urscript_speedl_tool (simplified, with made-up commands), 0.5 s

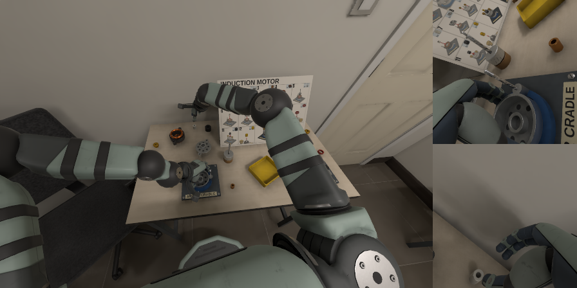R -112 481 568, -26 97 -2, -10 -1 99, 32, tips 13 17 104, 20 62 105, 5 61 105, -8 34 56. L -63 526 256, 0 100 0, -54 0 -84, 72, tips 12 5 104, 20 -80 105, 5 -80 105, -9 -36 47. Base. Head -16 51. Camera 562, 0 78 63, 100 0 0

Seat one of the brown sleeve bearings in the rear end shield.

right: speedl(in_tool([0.000, 0.000, 0.000, 0.00, 0.00, 0.00]), a=5)
right: rq_move(154)
right: set_thumb([0.000, 0.000, 0.000])
right: set_index([0.000, 0.000, 0.000])
right: set_middle([0.000, 0.000, 0.000])
right: set_ring([0.000, 0.000, 0.000])
left: speedl(in_tool([0.000, 0.000, 0.000, 0.00, 0.00, 0.00]), a=5)
left: rq_move(0)
left: set_thumb([0.000, 0.014, -0.003])
left: set_index([0.000, -0.018, -0.002])
left: set_middle([0.000, -0.016, 0.000])
left: set_ring([0.000, 0.004, 0.013])
set_base([0.000, 0.000, 0.000])
set_head([0.00, 0.00])
